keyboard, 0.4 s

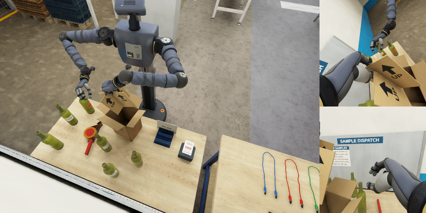R -496 859 638, 44 57 -69, -45 -53 -72, 27, tips 15 26 124, 23 67 125, 6 67 125, -10 40 66, -21 39 59. L -289 742 586, -13 99 2, 97 13 -20, 0, tips 7 -49 119, 24 -55 126, 8 -59 129, -10 -43 55, -22 -42 50. Base. Camera 1320, 1 84 55, 100 -1 0

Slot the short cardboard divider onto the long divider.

R> d14 r5 s3 i4 q3 l6 x1
